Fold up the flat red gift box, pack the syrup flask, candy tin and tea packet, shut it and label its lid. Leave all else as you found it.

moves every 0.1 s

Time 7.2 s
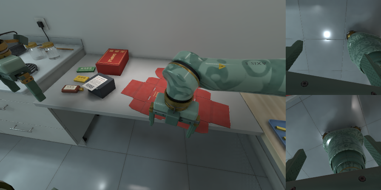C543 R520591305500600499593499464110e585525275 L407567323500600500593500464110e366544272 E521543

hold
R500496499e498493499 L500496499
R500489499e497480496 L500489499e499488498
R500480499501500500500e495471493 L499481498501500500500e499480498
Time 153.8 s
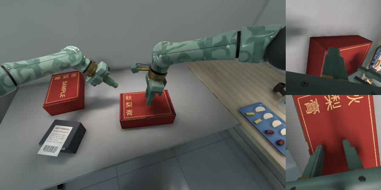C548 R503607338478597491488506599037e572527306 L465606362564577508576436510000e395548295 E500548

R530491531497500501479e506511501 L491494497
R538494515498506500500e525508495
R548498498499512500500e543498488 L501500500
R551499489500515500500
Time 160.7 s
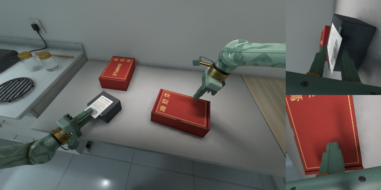C548 R556603338474597499533510594000e612525285 L441616330555514582492599488026e366561253 E500548

hold
L500500500500500500500
hold
L499499499
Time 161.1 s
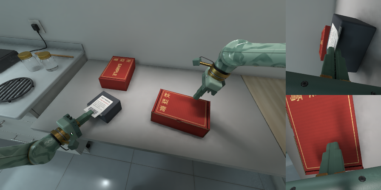C548 R556603338474597499533510594000e612525285 L441616330555514582493599488000e366561253 E500548

L496495494
L493490489
L491482486
L492475488
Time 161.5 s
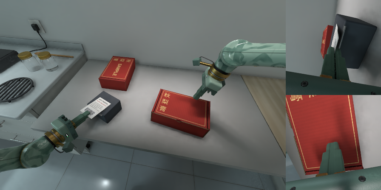C548 R556603338474596499533510594000e612525285 L439613327555514582493599488000e364557249 E500548

L493470490
L495471492
L498482495
hold
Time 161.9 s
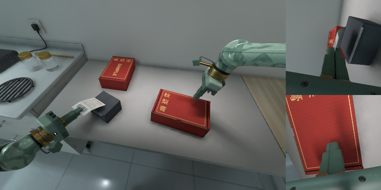C548 R556603338474596499533510594000e612525285 L436601323555514582492599488000e361549242 E500548

hold
hold
hold
R496499501500499500500 L504499500
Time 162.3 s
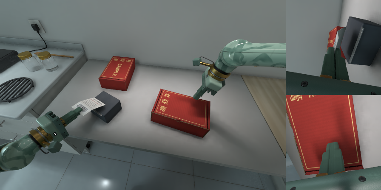C548 R556603338474597499533510594000e612525285 L436601323555514582492599489000e361549242 E500548

R477499510500495500500 L525499504500497500500
R459500517500492500500 L548499508499495501500e514526537
R468500514500494500500 L559500510497494501500e523533549
R488500505 L561500509497494501500e531537551
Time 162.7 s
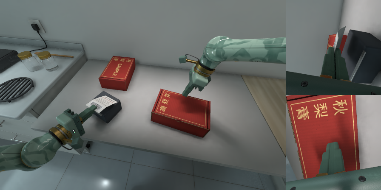C548 R544603343474597496525510596000e603526293 L454600325550515585493599487000e367559255 E500548

R500499499 L563499506498493501500e540541550
L563499506498493502500e549542547
L560500508497493501500e556540540
L560500509497494501500e562538534
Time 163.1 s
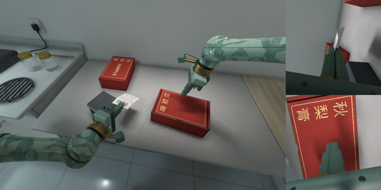C548 R544603344474596497525510596000e602526293 L477600329543518589492598484000e387577275 E500548

L561499508498494501500e566534527
L561499507498494500500e570530520
L561499508498493500500e572525513
L560499508498493501500e573519508
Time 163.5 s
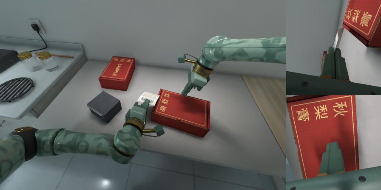C548 R544603344474597497525510596000e602526293 L507600333533522592493598479000e417590284 E500548

L561498508498494501500e573512504
L557499507498495500500e567505500
L534499504499497500500e541501499
L512499501e514500500
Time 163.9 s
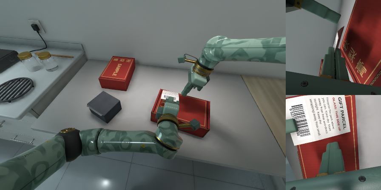C548 R544603344474596497525510596000e602526293 L528600336526524593493597477000e443593285 E500548

L499500500500500499500e501500500
L498500501
B500500499
B500501489
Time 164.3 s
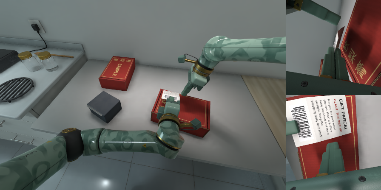C548 R544603344474596497525510596000e602526293 L529600336526524594494597477000e443593285 E500548

B501501475
B501502465
B501502468
B500501483
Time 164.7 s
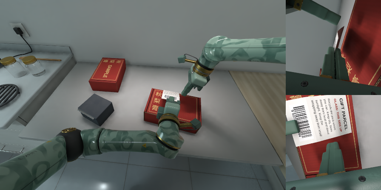C548 R544603344474596497525510596000e603526292 L529600336526524594494597477000e444593286 E500548

hold
hold
hold
hold
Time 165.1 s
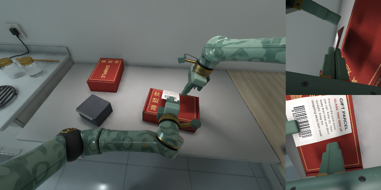C548 R544603344474596497525510596000e602526293 L529600336526524594494597477000e443593285 E500548

L500511495497499501500
L499521491494499502500
L499525490493499503500
L498522492494500502500
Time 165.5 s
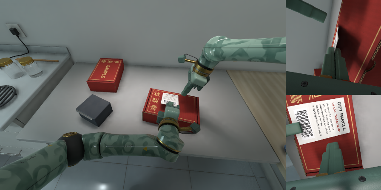C548 R544603344474596497525510596000e602526293 L529607334524531592491595470000e444595282 E500548

L499513495
L499504498499500500500
hold
L500499500
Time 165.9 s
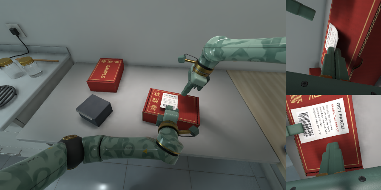C548 R544603344474596497525510596000e602526293 L528611332524534591491594467000e444596281 E500548

R497501500
R485508506
R473515511
R467519513
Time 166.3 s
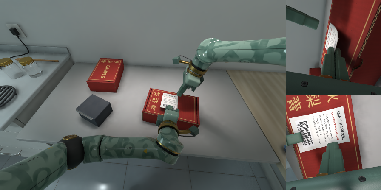C548 R538607346474596497525510596000e597529297 L528610333524534591491594467000e444596281 E500548

R470519512
R482517507
R493515502
R499508500
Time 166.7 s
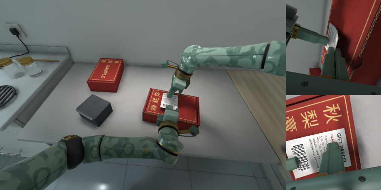C548 R530615350474597497525510596000e589534302 L528610332524534591491594467000e444596281 E500548

L500499500500500500511
R500501500 L500498499
L500496499500502500500
L499496497500513500500e477487516
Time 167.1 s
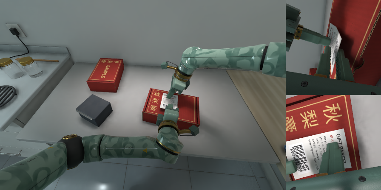C548 R529615350474596497525510596000e588534302 L528610333524534591491594467011e443596282 E500548

L497496492500525500500e455474526
L493498484501530499500e446469524
L490502474502529498500
L486514470503522498500
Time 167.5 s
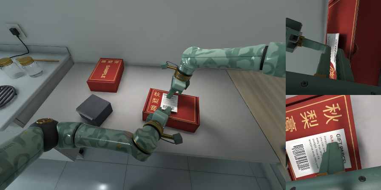C548 R529615350474597497525510596000e589535302 L526609326558532575480595475011e423585290 E500548

R500501498 L483526473504514497489
R498501491 L490530487502507498500
R496502483e504492498 L497527502
R495502478e504491498 L502515506500501500500
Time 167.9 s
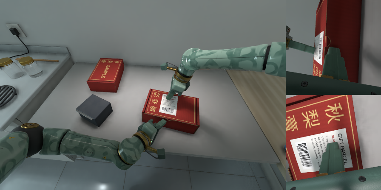C548 R529615348474597497525509596000e590533301 L522619319568528568480596480000e415587286 E500548

R494502476 L501508504
R494502478
R494502478
R494502477
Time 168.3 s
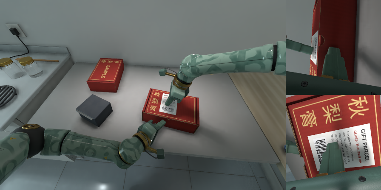C548 R526615338474597498526509596000e592530300 L522622320568528568480596481000e415588286 E500548

R493502476
R493502477
R494502478
R496502486
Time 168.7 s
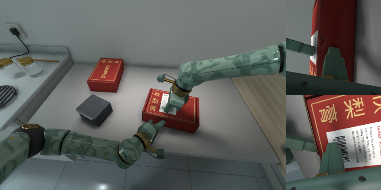C548 R524615329474597498526509596000e593528299 L522622320568528568480596480000e415588286 E500548

hold
hold
hold
hold
R501488498 L491494499
